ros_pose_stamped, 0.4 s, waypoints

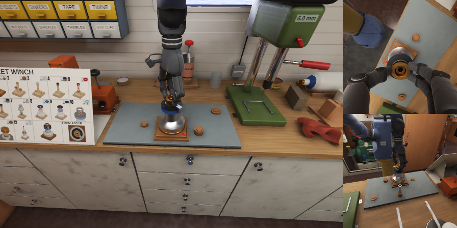R 616 78 188, 0 0 -100, 86 51 0, 36, tips 0 -30 176, 15 29 178, -15 29 178. Camera 139 10 499, 77 11 -63, 14 -99 0
pose: {position: {x: 0.6161, y: 0.0777, z: 0.1876}, orientation: {x: -0.495, y: -0.869, z: -0.001, w: 0.000}}
gripper: {position: 0.0365}
thumb: {thumb_x: 0.0000, thumb_y: -0.0300, thumb_z: 0.1765}
index: {index_x: 0.0152, index_y: 0.0288, index_z: 0.1776}
middle: {middle_x: -0.0152, middle_y: 0.0292, middle_z: 0.1776}

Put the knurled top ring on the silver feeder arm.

pose: {position: {x: 0.6169, y: 0.0776, z: 0.1908}, orientation: {x: -0.336, y: -0.942, z: -0.002, w: -0.001}}
gripper: {position: 0.0428}
thumb: {thumb_x: 0.0000, thumb_y: -0.0337, thumb_z: 0.1768}
index: {index_x: 0.0152, index_y: 0.0325, index_z: 0.1779}
middle: {middle_x: -0.0152, middle_y: 0.0327, middle_z: 0.1778}
